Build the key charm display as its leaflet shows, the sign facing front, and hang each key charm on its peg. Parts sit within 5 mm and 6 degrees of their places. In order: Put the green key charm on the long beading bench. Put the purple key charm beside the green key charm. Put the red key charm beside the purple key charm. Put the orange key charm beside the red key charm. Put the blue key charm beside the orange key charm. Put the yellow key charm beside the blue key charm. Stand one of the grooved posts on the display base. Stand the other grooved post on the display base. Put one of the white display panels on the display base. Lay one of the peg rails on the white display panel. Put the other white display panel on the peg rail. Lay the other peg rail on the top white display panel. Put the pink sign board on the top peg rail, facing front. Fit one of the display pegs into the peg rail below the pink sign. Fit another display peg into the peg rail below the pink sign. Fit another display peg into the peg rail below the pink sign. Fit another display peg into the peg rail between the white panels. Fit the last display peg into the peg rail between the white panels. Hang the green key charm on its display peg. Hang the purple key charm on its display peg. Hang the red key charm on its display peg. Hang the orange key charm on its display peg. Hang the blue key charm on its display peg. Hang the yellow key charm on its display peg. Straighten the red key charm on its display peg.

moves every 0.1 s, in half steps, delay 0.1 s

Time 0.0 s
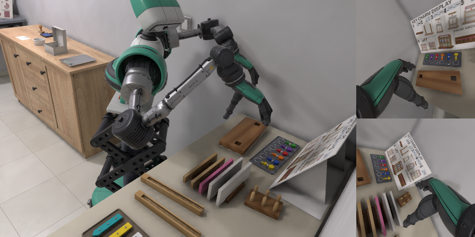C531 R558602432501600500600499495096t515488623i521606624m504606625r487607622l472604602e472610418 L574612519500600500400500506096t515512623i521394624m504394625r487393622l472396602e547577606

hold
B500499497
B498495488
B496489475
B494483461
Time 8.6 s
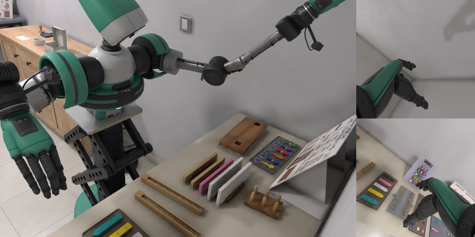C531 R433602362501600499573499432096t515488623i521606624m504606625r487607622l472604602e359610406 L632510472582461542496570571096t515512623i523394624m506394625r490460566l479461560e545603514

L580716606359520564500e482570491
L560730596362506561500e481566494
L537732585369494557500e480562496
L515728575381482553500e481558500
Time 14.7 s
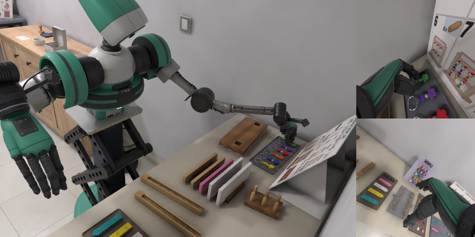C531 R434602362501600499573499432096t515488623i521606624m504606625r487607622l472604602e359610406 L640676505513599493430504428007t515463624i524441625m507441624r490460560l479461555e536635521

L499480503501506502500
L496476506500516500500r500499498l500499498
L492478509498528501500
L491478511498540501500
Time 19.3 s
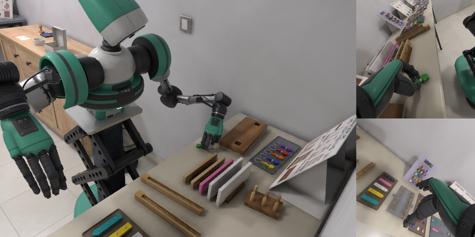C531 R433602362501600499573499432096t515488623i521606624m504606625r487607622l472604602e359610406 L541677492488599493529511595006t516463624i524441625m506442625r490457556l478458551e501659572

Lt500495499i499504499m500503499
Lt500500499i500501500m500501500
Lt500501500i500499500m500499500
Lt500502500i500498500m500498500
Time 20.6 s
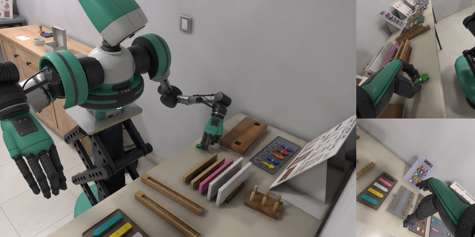C531 R434602362501600499573499432096t515488623i521606624m504606625r487607622l472604602e359610406 L541677492488599493529510595017t516469623i524437625m506437625r490457556l478458551e501659573

L504476499t500501501i500499500r500502502l500501502
L511468496501492502500m500499501r500501503l500501503
L523464492503482501500r500502507l501502506
L535466486504470501500t499499500l500501503
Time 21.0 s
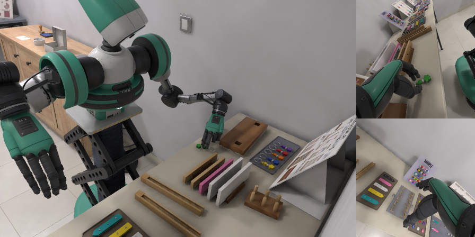C531 R434602362501600499573499432096t515488623i521606624m504606625r487607622l472604602e359610406 L542672492487599493525510596019t516471625i524436625m506437625r490459558l478459553e504658571

L551472481506458500500m500499500
L563478479507450502500r500500502l500500502e520502472
L572482476509442501500r500500502e523502467
L576482474508438499500r500500502
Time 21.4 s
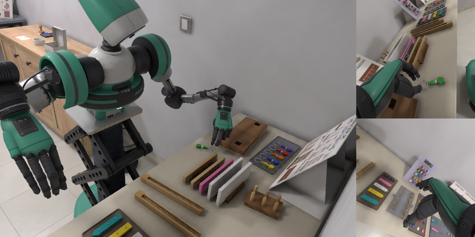C531 R434602362501600499573499432096t515488623i521606624m504606625r487607622l472604602e359610406 L553667488488599494496506600019t515470625i524436625m506436625r490460563l478460557e509658566

L576484474510438499500r500500502l500500502
L576482476508438499500
L575482479506438500500r500500501
L575480485503438501500l501501501
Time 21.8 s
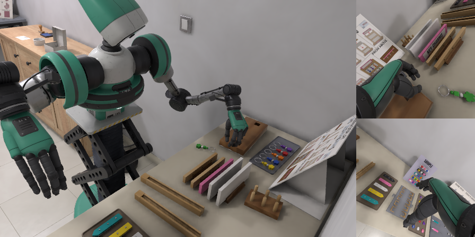C531 R434602362501600499573499432096t515488623i521606624m504606625r487607622l472604602e359610406 L569663483489599495454499589019t515470625i524436625m506436625r490460566l478460559e515657559

L575478490500438500500
L575476498497438499500
L574476500496438499500
L573474505494438500500
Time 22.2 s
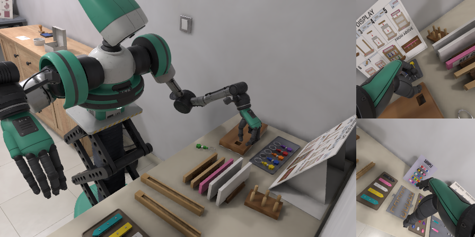C531 R434602362501600499573499432096t515488623i521606624m504606625r487607622l472604602e359610406 L584659482490599490421498562019t515470625i524436625m506436625r490460566l479461560e520655552

L573474505494438500500
L572478507494438500500
L571482510496438499500
L570488512495436497500
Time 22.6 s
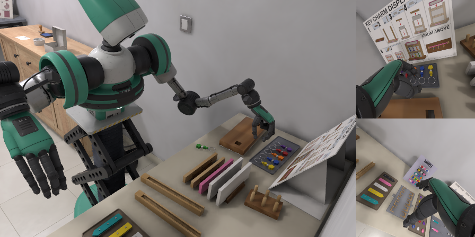C531 R434602362501600499573499432096t515488623i521606624m504606625r487607622l472604602e359610406 L599654482495598482403499523019t515470625i524436625m506436625r490460566l479461560e525652544

L569492517495436497500
L566500522496438499500
L565506524497438499500
L565518531501438497500
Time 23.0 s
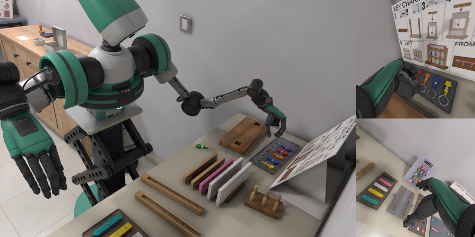C531 R434602362501600499573499432096t515488623i521606624m504606625r487607622l472604602e359610406 L613653486503597478402499480019t515470625i524436625m506436625r490460566l479461560e529648536

L567528536506438498500
L562540540508444499500
L555548538508452499500
L543554534508462499500
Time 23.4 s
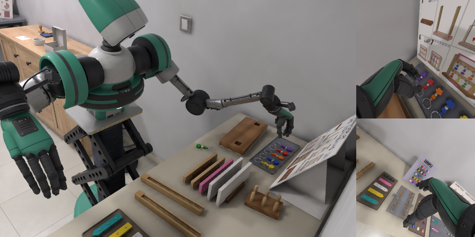C531 R434602362501600499573499432096t515488623i521606624m504606625r487607622l472604602e359610406 L627659493511598484418500442019t515470625i524436625m506436625r490460566l479461560e533642530

L530550526508472497500
L518542515506484498500
L506528506
L501516502500498500500
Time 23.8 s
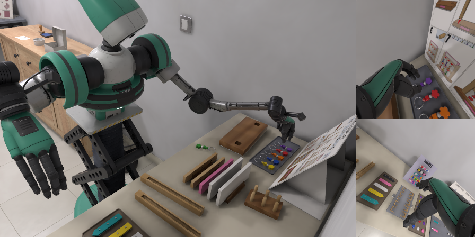C531 R434602362501600499573499432096t515488623i521606624m504606625r487607622l472604602e359610406 L632668498514599490429503429019t515470625i524436625m506436625r490460566l479461560e535639527

hold
hold
hold
L500506500503500501500
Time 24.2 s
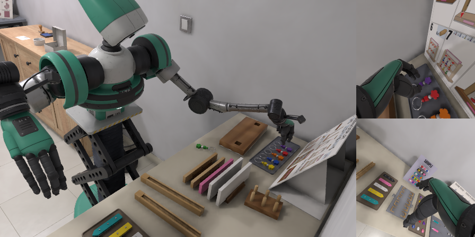C531 R434602362501600499573499432096t515488623i521606624m504606625r487607622l472604602e359610406 L632670498514599490430503429019t515470625i524436625m506436625r490460566l479461560e535640527

L502514499505500503500
L502526499
L500532500503500501500
L498528501
